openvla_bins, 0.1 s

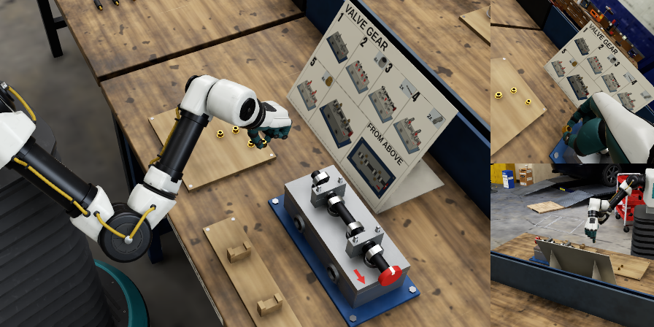R 41 -49 1409, 0 64 77, 71 -54 45, 2, tips 15 35 124, 16 58 125, 7 45 63, -10 43 56, -22 42 51. Base. Camera 1197, 0 -64 -76

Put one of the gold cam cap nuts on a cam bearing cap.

144 133 120 128 135 137 0 128 128 128 128 128 128 128 128 128 128 128 128 128 128 128 128 128 128
